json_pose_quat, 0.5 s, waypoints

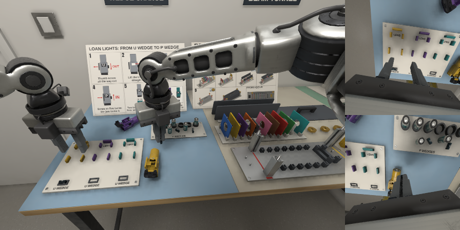R 448 -6 76, -3 0 -100, 31 -95 -1, 4. L 431 236 78, 0 0 -100, -13 -99 0, 46. Base. Camera 127 -9 396, 80 -9 -59, -11 -99 0
{"right": {"position": [0.448, -0.006, 0.076], "rotation": [0.004, -0.988, -0.155, 0.013], "gripper": 0.004}, "left": {"position": [0.431, 0.236, 0.078], "rotation": [0.001, 0.998, -0.063, 0.000], "gripper": 0.046}, "base": [0.000, 0.000, 0.000]}

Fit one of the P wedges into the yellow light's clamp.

{"right": {"position": [0.412, -0.002, 0.077], "rotation": [0.010, -0.844, -0.537, 0.015], "gripper": 0.000}, "left": {"rotation": [0.001, 0.998, -0.061, 0.001]}}
